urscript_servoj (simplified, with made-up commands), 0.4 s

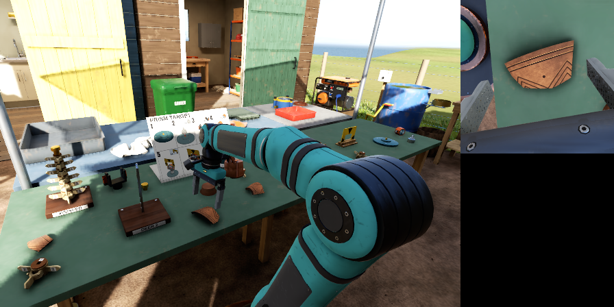R joints 21 -23 128 9 79 66, 389 -90 88, 0 17 -99, 100 0 0, 108. Base. Camera -176 396 599, 62 -66 -41, -72 -69 3
servoj([0.3721, -0.4012, 2.2305, 0.1640, 1.3769, 1.1574])
rq_move(5)
set_base([0.000, 0.000, 0.0000])

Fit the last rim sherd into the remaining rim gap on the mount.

servoj([0.4065, -0.3857, 2.2692, 0.1413, 1.3104, 1.1563])
set_base([0.000, 0.000, 0.0002])
